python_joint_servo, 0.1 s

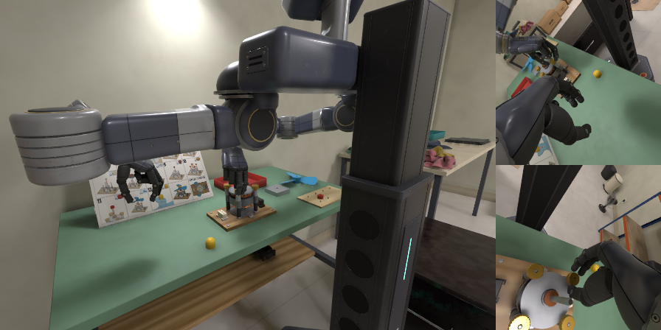R joints -2 79 -79 88 107 -88 -73, 282 103 120, 12 1 -99, -94 32 -11, 24, tips 14 27 125, 24 66 125, 6 66 126, -10 40 62, -22 40 55. L joints 88 89 -86 89 125 -104 -104, 320 385 152, 1 0 -100, 35 94 0, 40, tips 15 -19 124, 24 -74 125, 7 -74 125, -10 -40 66, -22 -39 59. Torso joints 527. Base. Camera -312 503 388, 78 -58 -26, -60 -80 -2
right.servo_j([-0.033, 1.371, -1.386, 1.531, 1.860, -1.534, -1.266])
right.gripper.move(0.024)
right.move_thumb(0.014, 0.027, 0.125)
right.move_index(0.024, 0.066, 0.125)
right.move_middle(0.006, 0.066, 0.126)
right.move_ring(-0.010, 0.040, 0.062)
right.move_little(-0.022, 0.040, 0.055)
left.servo_j([1.533, 1.555, -1.504, 1.554, 2.177, -1.820, -1.810])
left.gripper.move(0.040)
left.move_thumb(0.015, -0.019, 0.124)
left.move_index(0.024, -0.074, 0.125)
left.move_middle(0.007, -0.074, 0.125)
left.move_ring(-0.010, -0.040, 0.066)
left.move_little(-0.022, -0.039, 0.059)
torso.move(0.527)
base.move(0.000, 0.000, 0.000)

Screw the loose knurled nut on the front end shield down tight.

right.servo_j([-0.155, 1.379, -1.387, 1.394, 1.894, -1.725, -1.649])
right.move_thumb(0.015, 0.027, 0.125)
right.move_middle(0.006, 0.067, 0.126)
right.move_ring(-0.010, 0.040, 0.064)
right.move_little(-0.021, 0.039, 0.058)
left.servo_j([1.533, 1.555, -1.504, 1.555, 2.176, -1.818, -1.810])
left.move_index(0.024, -0.075, 0.125)
left.move_middle(0.007, -0.075, 0.125)
